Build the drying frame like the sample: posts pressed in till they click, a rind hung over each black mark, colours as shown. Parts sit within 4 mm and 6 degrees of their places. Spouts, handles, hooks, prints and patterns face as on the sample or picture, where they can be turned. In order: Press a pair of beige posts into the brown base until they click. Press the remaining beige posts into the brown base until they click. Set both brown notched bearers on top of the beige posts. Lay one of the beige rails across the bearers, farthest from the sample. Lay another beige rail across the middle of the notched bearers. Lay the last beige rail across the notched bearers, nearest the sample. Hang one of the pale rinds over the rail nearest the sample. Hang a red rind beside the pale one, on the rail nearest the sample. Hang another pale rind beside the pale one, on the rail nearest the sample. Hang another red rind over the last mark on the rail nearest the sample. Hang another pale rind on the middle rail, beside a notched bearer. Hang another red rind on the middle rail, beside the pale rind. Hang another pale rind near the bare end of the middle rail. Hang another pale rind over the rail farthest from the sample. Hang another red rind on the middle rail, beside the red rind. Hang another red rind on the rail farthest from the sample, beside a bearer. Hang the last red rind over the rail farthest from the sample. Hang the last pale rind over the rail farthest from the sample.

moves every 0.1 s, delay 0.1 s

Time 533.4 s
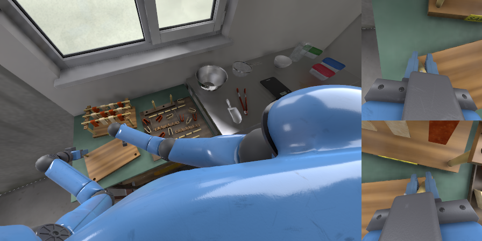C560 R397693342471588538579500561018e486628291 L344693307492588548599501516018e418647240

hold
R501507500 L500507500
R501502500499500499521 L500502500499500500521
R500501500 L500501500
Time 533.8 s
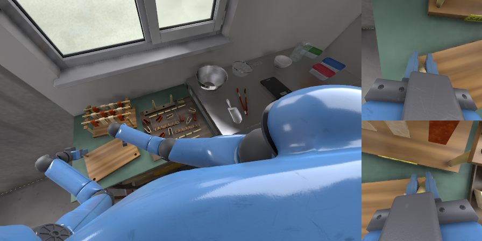C560 R398692342471588537579500561018e487629290 L345692306492588547599500516018e419647240

hold
hold
hold
R500499500 L500500500500500500500
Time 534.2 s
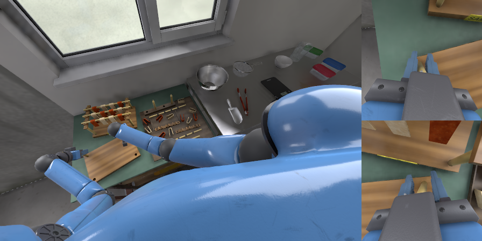C560 R399692341472589537579500561039e489629289 L346692305492588547599500516028e420648239

R501498498 L500498498
R507494491 L502493489
R514488483 L504488478
R519485479 L507484472
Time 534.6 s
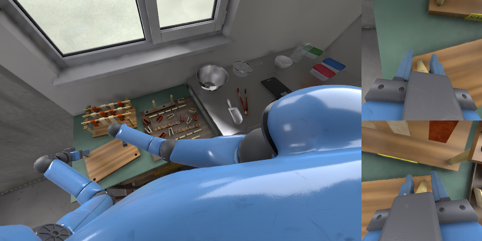C560 R401691340472589537579500561039e491631288 L347691303492588547599500516039e422648238

R523485482 L512483473
R532488497 L525483485499501500500
R540491514 L539484501
R544492526 L544484516499502500500
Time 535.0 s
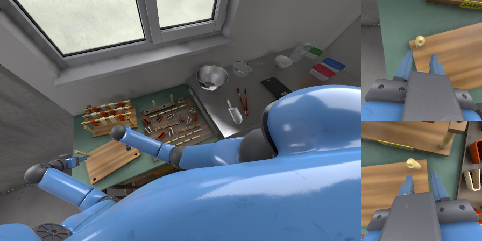C560 R411685334471588537579500561039e502640284 L353684294492588547599500516039e428650234

R544492531 L543483527499502500500
R542492532 L540484532499502500500
R541492531501501499500 L537486534500502500500
R541491531 L536486535501502500500
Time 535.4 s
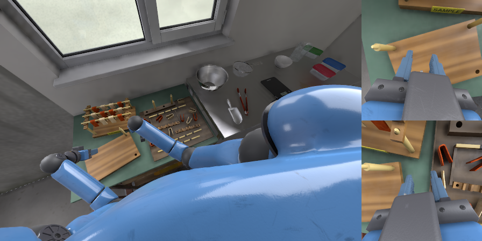C560 R430681346471588537579501561039e514645284 L371677303493589545599501513039e436652231

R541491531500501500500 L536486537501502499500
R541491532500501500500 L535487538500502499500
R541491532 L534488539500502500500
R540491533501501500500 L534488539501503500500
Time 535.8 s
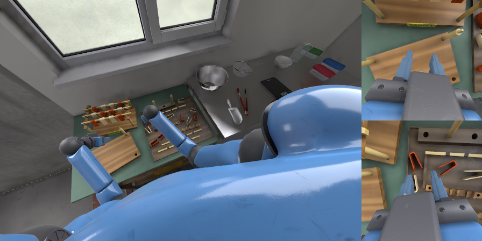C560 R448677360472588537580500560039e522647287 L387671320494589546599501511039e437651236

R540491533 L535489539501503500500
R539492533 L534490539
R538492534500501500500 L534491540501502500500
R537495537 L534493540501502500500
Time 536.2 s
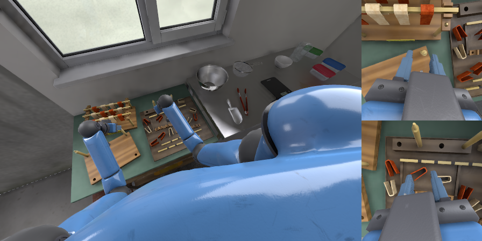C560 R466674374472588538580500559039e527647291 L402666337495588546600502508039e436650245

R534498539 L534495540501502500500
R528502543501501500500 L534496541500502500500
R522505544 L534498540500502500500
R513508538 L534501540501502500500
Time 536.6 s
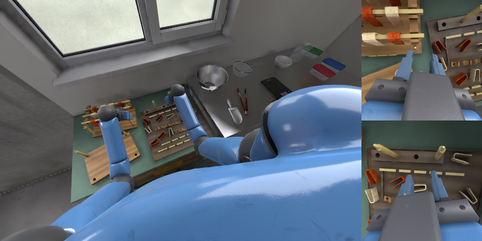C560 R480673392472588539581500559039e529644300 L417664355496588547600502505039e437646257

R505509529500500500500 L534504539501502499500
R501505516 L534507539501502499500
R500501505 L534511538501502499500
L534516536500502499500
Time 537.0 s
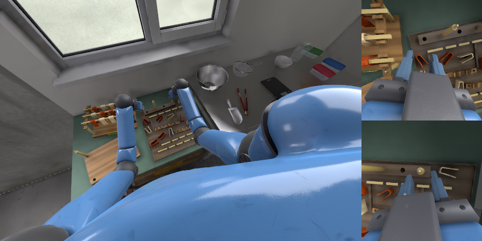C560 R484676405472588538581500559039e529640309 L433666373498588547600501502039e441640269

L532519534500502500500
L526519528501502500500
L519516520501501499500
L510509510
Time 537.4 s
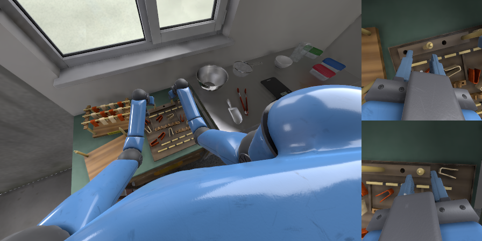C560 R484676405472588539581500558039e529640309 L446674388499588547600501499039e446633280

L502503503
hold
hold
hold
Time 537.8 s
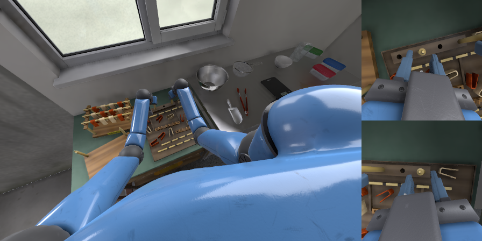C560 R484676405472588539581500558039e529640309 L449676391500588548600500499039e447631283

hold
R497509504 L500509505
R493519508 L500519510
R491526512 L499526514
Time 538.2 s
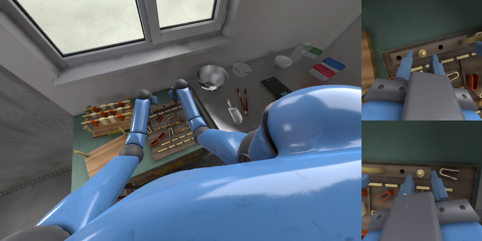C560 R483679406472588539581500558039e528640310 L449679392500588548600500499039e447631284

R491528513 L499528516
R492524511 L500525514
R494519508 L500519510
R497510504 L500509505
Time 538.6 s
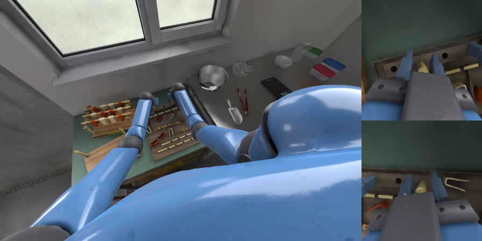C560 R479690411472588538581500558039e526636314 L449690398500588548600500499039e447624290

R499502500
L500499499
R500499499500500500461 L500500499500500500461
hold
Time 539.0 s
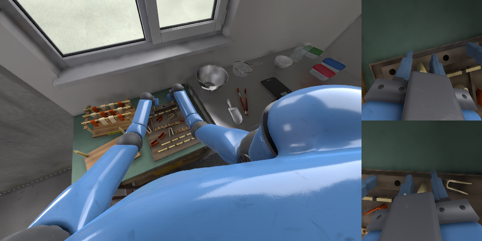C560 R479692412472588539581500558039e525635315 L449692399500588548600500499039e447621293

hold
hold
R500499500
hold
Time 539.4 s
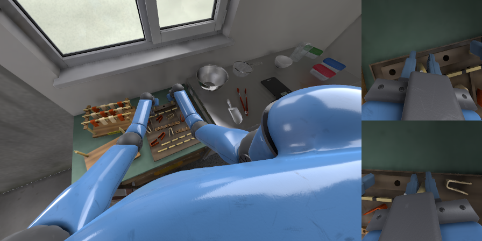C560 R479692412472588539581500558018e525635315 L449692399500588548600500499020e447621293

hold
hold
R500497500 L500497500
R500486500 L500486499
R499475498500499500500 L500475497
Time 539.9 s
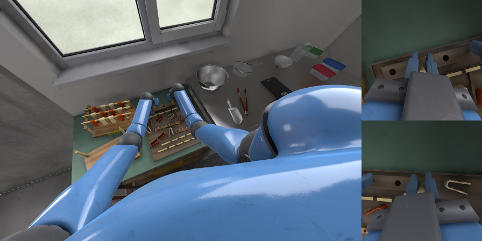C560 R479691412472588538581500558018e525635315 L449691399500588548600500499018e447621293

R494476488499494499500 L495474484
R489483477498489497500 L490479469
R483487468498485497500 L485485459
R478489459498483497500 L481489453499500499500
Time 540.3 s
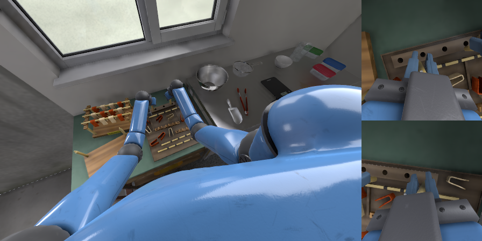C560 R475681405470589534574499567018e525636313 L446680390500588548600500499018e446630284

R476491454498483497500 L479493450
R475494452498484498500 L477496449
R474497451498484499500 L476498450
R474499450498485499500 L476500451499499500500
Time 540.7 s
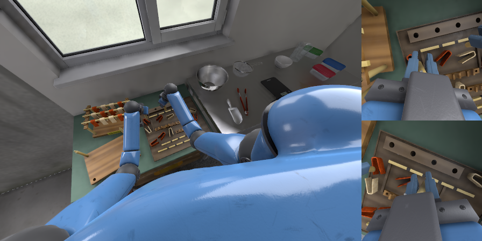C560 R465678385466591524555499584018e524641305 L437677368501588548600499499018e443643265

R474499451498486499500 L475501451
R474500451498486500500 L474502451
R474502451499486500500 L473503451
R474502451499485500500 L472504452500499500500
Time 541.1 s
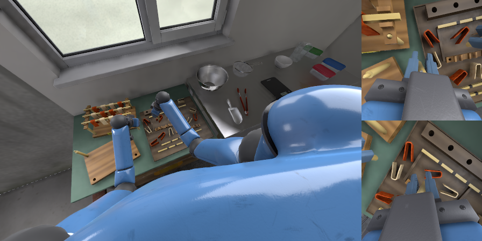C560 R453678363463592514535500594018e523644296 L425678347501588547600499500018e441649247

R474502451499485501500 L471504453
R474502451499486502500 L471504453
R475503451499486502500 L471504454
R475503451499486502500 L470504454
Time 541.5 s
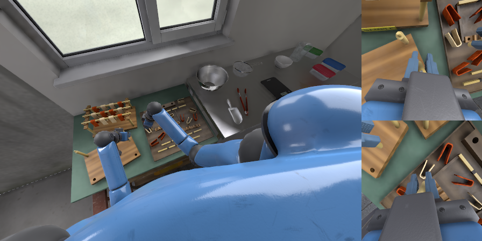C560 R442679342460591505514501599018e522647288 L413679326500588547600499501018e443652231

R474503451500485502500 L469504455
R474503452500485503500 L468504455500499501500
R475504451499485503500 L467504456
R475504451499485504500 L467503456
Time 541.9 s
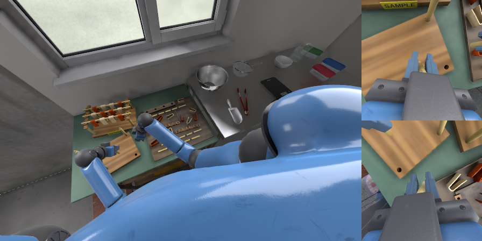C560 R430681320457590495491501600018e521648282 L399681306500588548600500501018e449652221

R477503456500486504500 L466503457
R482503464500488503500 L465503457
R488502476500492502500 L465503458
R495501490 L465502458500499500500
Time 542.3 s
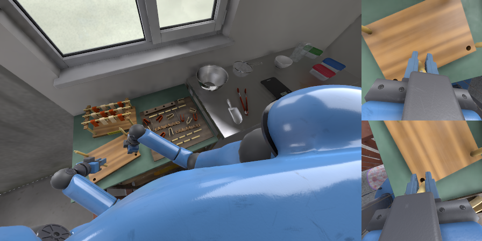C560 R421682302455588486472500596018e519648278 L384682287500588548600500501018e452652221

R499500498 L467501462
L473501469
L482501479
L491500490
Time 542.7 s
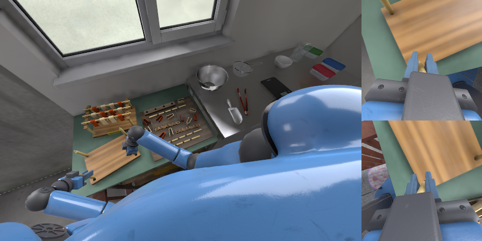C560 R421683301454588486471500596018e519648278 L372683272499587548600500502018e448652224

hold
hold
hold
hold
